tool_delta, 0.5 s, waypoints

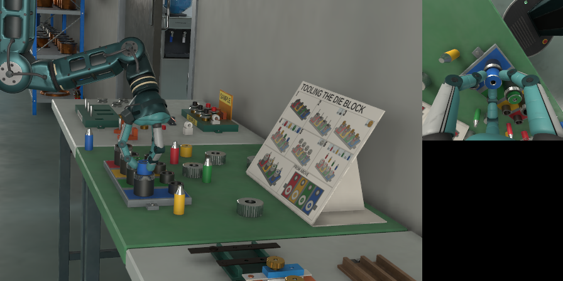R -122 405 1466, 0 100 0, -61 0 79, 27, tips 0 -21 152, 19 11 152, -19 11 152. Base. Camera 1296, 1 23 97, 100 -6 0

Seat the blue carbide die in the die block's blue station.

R500500509500500500485t500514493i480493491m519493491
